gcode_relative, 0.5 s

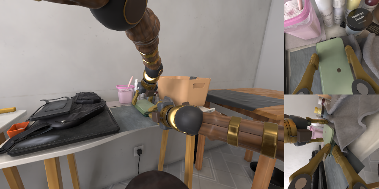R 604 175 24, 68 68 -26, -19 -18 -97, 5. L 712 267 36, 42 42 -80, 71 -71 0, 76. Camera 172 37 204, 90 38 -22, 39 -92 -1

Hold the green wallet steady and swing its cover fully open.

T1 G91 G1 X0.6 Y0.6 Z0.1 A0.0 B0.0 C0.0 S7.7
T2 G91 G1 X-7.6 Y8.2 Z13.2 A-14.5 B-14.6 C1.9 S67.0
